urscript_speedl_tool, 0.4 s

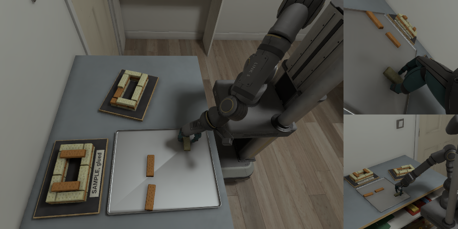R 95 611 293, -1 100 0, -100 -1 -1, 20, tips 13 17 105, 13 62 106, 5 37 62. Base. Camera 631, 5 83 55, 100 -6 0

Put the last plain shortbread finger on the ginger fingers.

speedl(in_tool([-0.001, 0.000, 0.002, 0.00, 0.00, 0.00]), a=5)
rq_move(203)
set_thumb([0.000, 0.008, 0.000])
set_index([0.000, -0.009, 0.000])
set_middle([0.000, 0.000, 0.000])
set_base([0.000, 0.000, 0.000])
